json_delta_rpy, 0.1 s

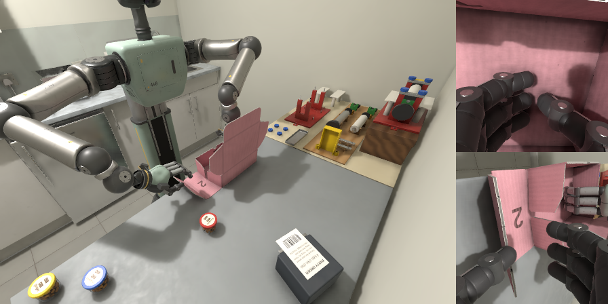R 501 -228 91, 2 81 -58, 1 58 81, 29, tips 0 -24 144, 23 23 147, 0 23 147, -23 23 147. L 507 57 19, 1 6 -100, 1 100 6, 4, tips 0 14 144, 23 -7 145, 0 -8 145, -23 -8 145. Base. Camera 1010 -502 613, -56 57 -59, 73 68 -4

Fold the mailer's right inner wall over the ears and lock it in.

{"right": {"grip": 0.38}, "left": {"grip": 0.00, "thumb": {"thumb_x": 0.0, "thumb_y": -2.2, "thumb_z": -1.8}, "index": {"index_x": 0.0, "index_y": 1.0, "index_z": -0.6}, "middle": {"middle_x": 0.0, "middle_y": 2.6, "middle_z": -0.8}, "ring": {"ring_x": 0.0, "ring_y": 1.1, "ring_z": -0.6}}}
